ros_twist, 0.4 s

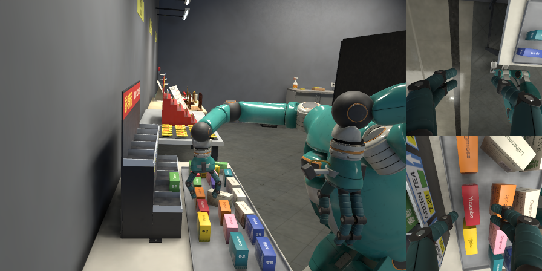R 497 -115 826, -10 1 -99, -99 -1 10, 59, tips 0 -38 146, 12 38 147, -12 37 147. L 302 437 992, 0 0 -100, 1 -100 0, 62, tips 0 40 145, 12 -39 146, -12 -39 146. Base. Camera 638 997 1293, -11 -97 -21, -99 10 6

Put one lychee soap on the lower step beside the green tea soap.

right_twist: {linear: {x: 0.009, y: -0.001, z: -0.091}, angular: {x: -0.01, y: 0.02, z: 0.02}}
right_gripper: {position: 0.044}
right_thumb: {thumb_x: 0.000, thumb_y: 0.012, thumb_z: 0.000}
right_index: {index_x: 0.000, index_y: -0.012, index_z: 0.000}
right_middle: {middle_x: 0.000, middle_y: -0.013, middle_z: 0.000}
left_twist: {linear: {x: 0.000, y: 0.000, z: 0.000}, angular: {x: 0.00, y: 0.00, z: 0.00}}
left_gripper: {position: 0.062}
left_thumb: {thumb_x: 0.000, thumb_y: 0.000, thumb_z: 0.000}
left_index: {index_x: 0.000, index_y: 0.000, index_z: 0.000}
left_middle: {middle_x: 0.000, middle_y: 0.000, middle_z: 0.000}
cmd_vel: {linear: {x: 0.000, y: 0.000}, angular: {z: 0.000}}
